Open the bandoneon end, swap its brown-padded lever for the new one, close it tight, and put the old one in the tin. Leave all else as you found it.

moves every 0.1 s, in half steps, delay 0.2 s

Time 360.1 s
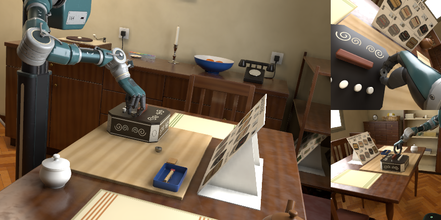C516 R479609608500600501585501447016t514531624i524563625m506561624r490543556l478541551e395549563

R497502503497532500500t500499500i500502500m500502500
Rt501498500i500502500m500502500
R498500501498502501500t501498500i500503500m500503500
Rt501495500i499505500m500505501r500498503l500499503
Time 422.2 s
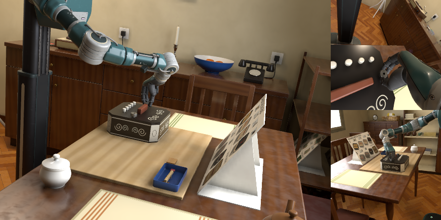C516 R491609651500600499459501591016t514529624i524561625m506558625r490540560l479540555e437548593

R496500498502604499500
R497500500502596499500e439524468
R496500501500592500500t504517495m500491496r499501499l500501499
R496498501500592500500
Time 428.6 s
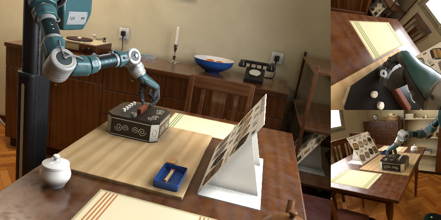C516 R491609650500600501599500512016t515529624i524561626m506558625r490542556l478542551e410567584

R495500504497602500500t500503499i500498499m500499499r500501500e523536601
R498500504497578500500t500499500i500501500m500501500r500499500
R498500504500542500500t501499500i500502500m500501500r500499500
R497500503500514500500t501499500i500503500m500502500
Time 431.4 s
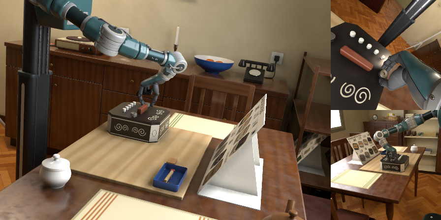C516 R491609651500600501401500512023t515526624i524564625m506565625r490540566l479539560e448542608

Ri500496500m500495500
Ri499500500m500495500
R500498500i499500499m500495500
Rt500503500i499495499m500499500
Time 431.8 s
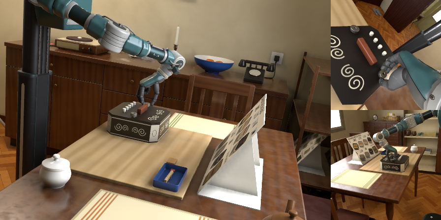C516 R490609651500600501403500477021t515525624i525562626m506560625r490540566l479539560e451539615

Rt501510498i499491498m500496498r500501498l500501499
Rt501517496i499489497m500493496r500500497l501500497
R500500500500522500500t502518495i498488496m500492496l501501497
R501500502500554500500t502519495i498487496m499491496r500500497
R501500502500586500500r500500497l501501498e483514465
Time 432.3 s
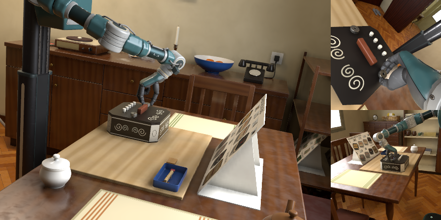C516 R490609651500600500403500478017t515528624i524561626m506558625r490540564l479539558e451539615

R500500500499608498500l500500498
R500500500499620498500i497487496r500500497l500500498
R500502500502622499500e442532410
R500502500502622499500t505518495r500501497l500501498
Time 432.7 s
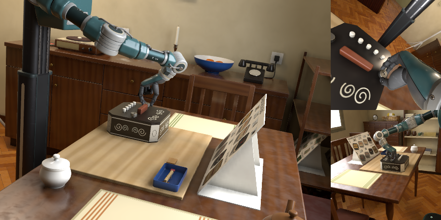C516 R491609651500600500406500533016t513529624i525560626m506558625r490540561l479540555e448542607

R502500499502624499500
R500500497502620499500e419526419
R499502498502612499500i497487495r500501498l500501498
R497502500502604499500
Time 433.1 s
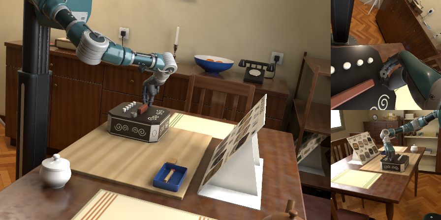C516 R491609651500600499466501594016t514528624i525560626m506558625r490541558l478541553e434549589

R496500498502598499500e439522465
R497500500502592499500t505518494r499501499
R497502500500592500500
R496500501500594500500
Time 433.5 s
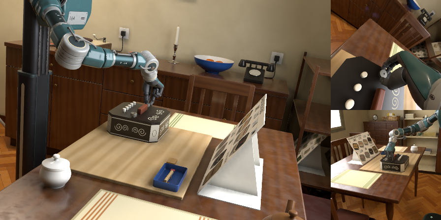C516 R492609650500600500542500591016t514529624i524560626m506558625r490542556l478542551e419553577

R496500501500596500500
R496502501500606500500
R494502502499618498500
R494500502499622498500
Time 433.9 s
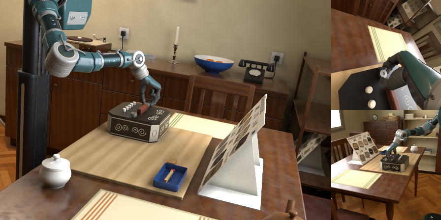C516 R492609650499600500590501544016t514529624i524561626m506558625r490542556l478542551e411562580

R495500504499618498500t504513497i498490497m500494498r500501500
R495500504499604498500t501504499i499497499m500498499r500501500
R495500504499582498500t500499500i500501500m500501500r500499500
R498500504498546501500t500499500i500502500m500501500r500499500e517508545
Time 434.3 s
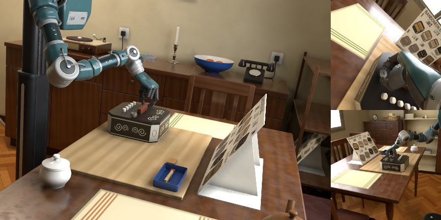C516 R491609649500600501592500461016t514528624i524561626m506558625r490542556l478542551e410576600

R498500504498516501500t501498500i500502500m500502500
Rt501498500i500502500m500502500
R498500501500494500500t501494500i500507500m500508500r500500502l500499501
R500500503500466500500t500496500i500507499m500511499r500500504l500499504
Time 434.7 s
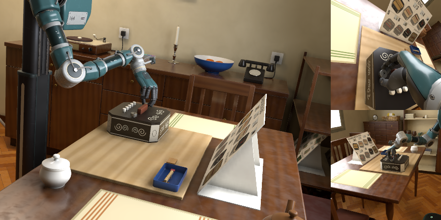C516 R491609650500600500571500430020t514526624i524563626m506560626r490542556l478542551e413579611

R500498503500434500500t500499500i499505499m500508499r500501505l500499503
R500496500500406500500t500502500m501503499r500499506l501499505e480466402
R498496501500386500500m501499500r500500504l500500503
R500494503501380502500i500499500l500500503
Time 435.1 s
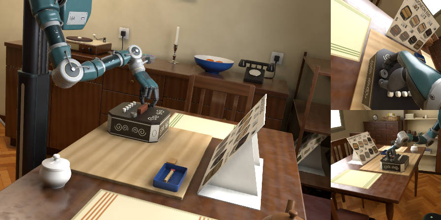C516 R491609650500600500586500450033t515522624i524570625m506570625r490542560l478541554e411578604

R500492503503382500500r500500502l500500502
R500492503503392500500
R500492503503402500500
R501494504503406500500r500499501
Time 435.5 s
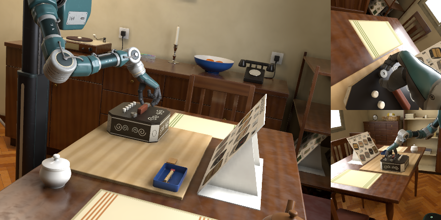C516 R491609650499600499595501532030t515524624i523569625m507569625r490541564l478540558e410566583

R500494503503410500500l501499501
R500496503503410500500
R500498503500406500500
R500500506500398500500
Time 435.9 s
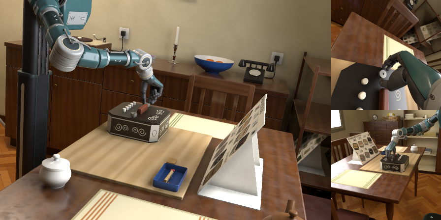C516 R491608650500600499552501585030t515524624i524569625m507569625r490540566l478540559e418553576

R498500507501392502500
R497502505501386502500
R495502504500380503500
R497502503498378501500
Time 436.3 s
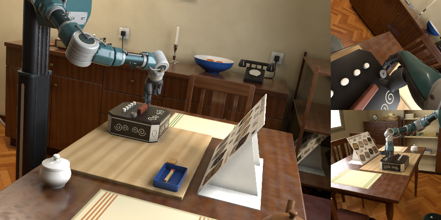C516 R491608650501600500481500598030t515524624i524569625m507569625r490540566l479539559e430549585

R497504503498380501500t500504500i500495500m500496500e569464597
R497504503498380501500
R496500501497388500500t500504500i500495500m500495500
R496500501497404500500t500499500i500495500m500495500
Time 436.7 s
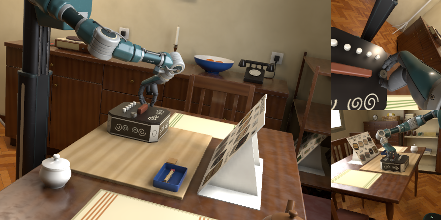C516 R491609651501600501412500547029t515525624i524568625m507568625r490540566l479539559e445543603

R497500500496434501500i500495500m500495500
R498500501497470503500i500499500m500495500
Rm500495500
R500500500499500498500m500495500
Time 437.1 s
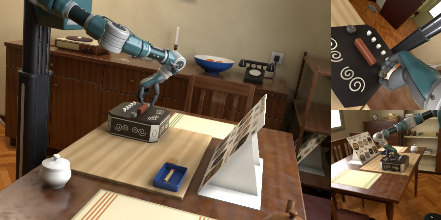C516 R490609651500600501402500480021t515526624i524563626m507562625r490540566l479539559e451539614

R498500501499518498500t500504499i500496499m500499499
R500500500499548498500t501511498i499492498m499496498r500500498l500500498e494504484
R500500500500580500500t502517496i499490497m499493496r500500497
R500500500502604499500l501500497
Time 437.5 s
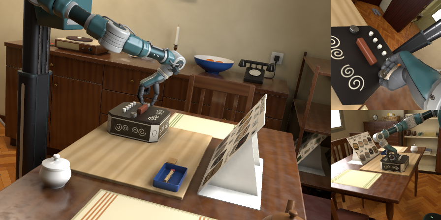C516 R490609651500600500402500482020t515526624i524563626m507559626r490540566l479539559e451540615

R500500500502616499500t503516496i498490497m500491496r500500497e458528423
R500500500500622500500m500492496r500500497l501501497
R500500500500622500500t504516495
R499500498502622499500r500500497l500500498e423530408
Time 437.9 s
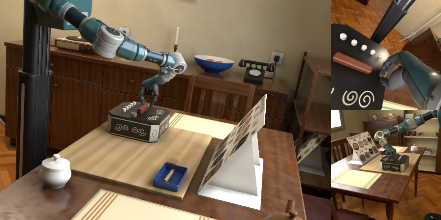C516 R491609651500600500413500549016t514529624i524561625m506559625r490540563l479539556e445544604

R499500498502620499500l500500498
R497500500502614499500r500501497l500500498
R497500500502606499500
R496498501502598499500e438520461
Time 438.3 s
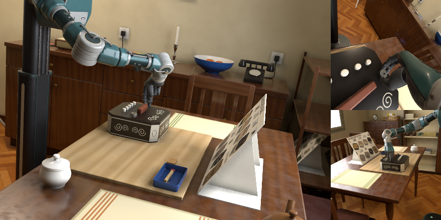C516 R491609651500600499483501599016t514529624i524561626m507559625r490540559l479540554e430550585

R496498501502592499500m499492497r500501499l500501499
R496500501502590499500
R497500503500592500500
R497500503500594500500i498489496r499501499l500501499e463562534
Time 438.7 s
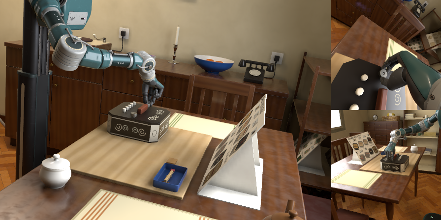C516 R492609650500600500554500584016t514529624i524562626m506559625r490541557l479540552e417554576

R495500504499604498500
R495500504499616498500
R497500503499622498500t507515496m500491496r500501499e499568598
R496498501499622498500
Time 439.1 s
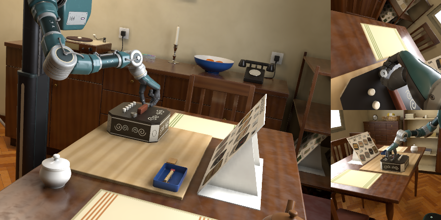C516 R491610650499600500595500530016t512529623i524561625m506559625r490542556l478541551e410566583

R497498503499608498500t512515496
R495498504497588500500e525524589
R496498508499554498500t515515496m499495498
Rt508513497i498492498m499496498
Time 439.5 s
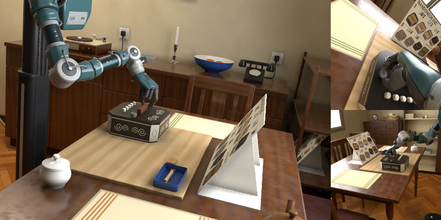C516 R491610649500600501586500448013t508531623i524560625m506556624r490543556l478542551e411578604

R501496510500504500500t508515496i498489497m500495498
hold
Ri498488496m500495498
R502498509500498500500t509509498i498492497m500500499r500499502l500499501
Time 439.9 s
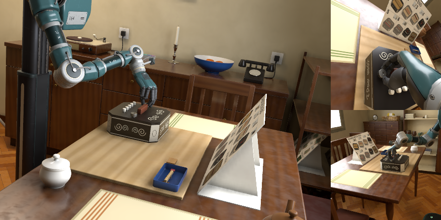C516 R490610649500600500571500430009t507534622i524561626m506554623r490543556l478542551e413579610

R503498510500496500500t508499501i499502499m500509501r500499504l501499503
R502498512502496499500t508491502i500509500m500516502r500498508l500499505
Rt509490502i500509500m500517502r500499505l501499504
R502498506t509491501i500508500
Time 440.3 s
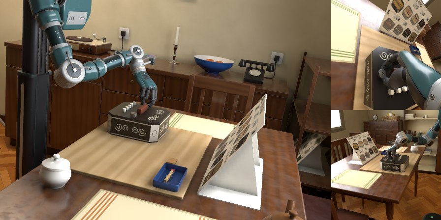C516 R490610649500600500572500431010t507533622i524561625m506555623r490542558l478541552e413579610

Rt503496500i499503500m500504500r500500502l500500502
R497498500t500499500l500500502
Rt498501500m500499500r500500502
Rr500500502l500500502
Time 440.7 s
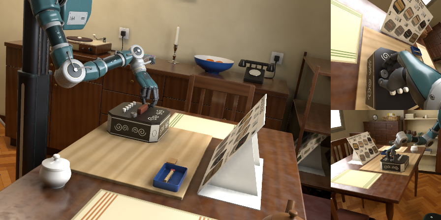C516 R491610650500600500573500431034t517523624i524571625m506571625r490541563l479540556e413579610

R497500500
hold
Rl501499501
hold
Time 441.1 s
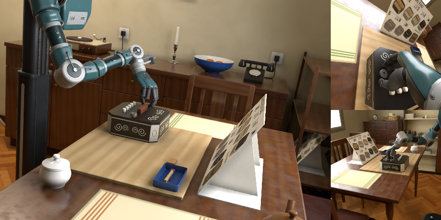C516 R491610650500600500573500431032t515523624i523571625m506570625r490541566l478540559e413579610

hold
R500480503
R498460501t500497500i500503500m500503500
R493436498500498500500t500491500i500508500m500509500
R485422489498494501500t500486500i500514500m500514500
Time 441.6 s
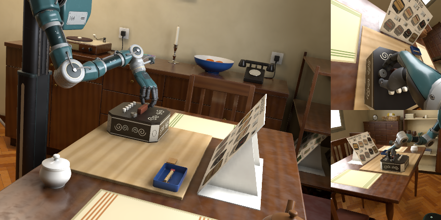C516 R491608649500600500573500431032t515523624i523571625m506570625r490541566l479539560e413579610

R470418473498486501500t500484500i500515500m500516500e505482456
R454424455500480500500e487480435
R440438441500474500500
R433452436500470500500
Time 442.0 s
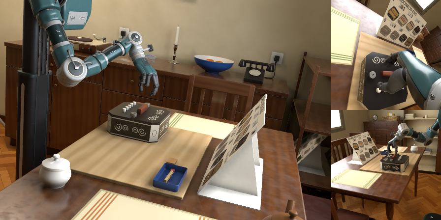C516 R487593646500600500576500435058t515511624i523584626m506584625r490541566l479539559e415576605

R439464444498474501500
R454474458498480501500
R470482473500486503500
R481490484501492502500
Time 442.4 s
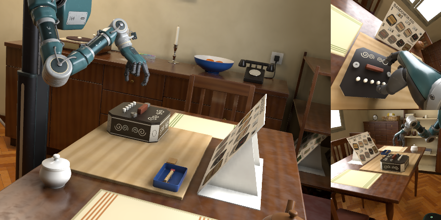C516 R474582633501600500587499451069t515505624i523589625m506589625r490541566l479539559e405573589

R490494495500496500500
R496498501
hold
hold
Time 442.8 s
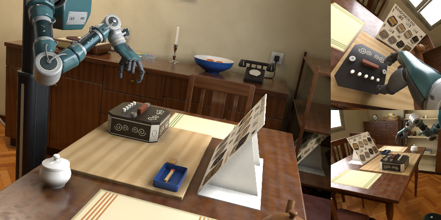C516 R470579629500600501591500458070t515505624i523589625m506589625r490541566l479539559e399571583

hold
R500500503
R503500503
hold
R501500504
hold
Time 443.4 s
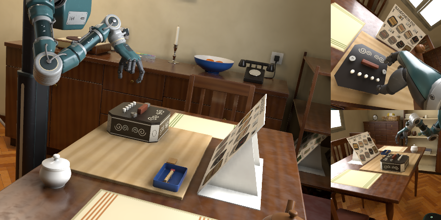C516 R470579629500600500591500458070t515505624i523589625m506589625r490541566l479539559e400571583

hold
hold
hold
hold
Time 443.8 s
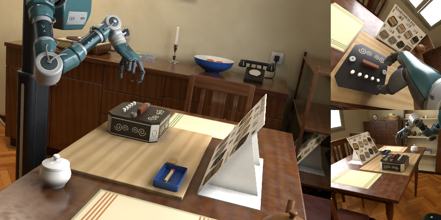C516 R470579629500600500591500458070t515505624i523589625m506589625r490541566l479539559e400571584

hold
hold
hold
hold
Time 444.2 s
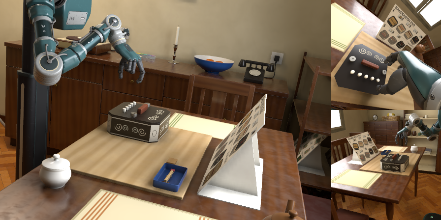C516 R470579629500600500591500458070t515505624i523589625m506589625r490541566l479539559e400571584

done
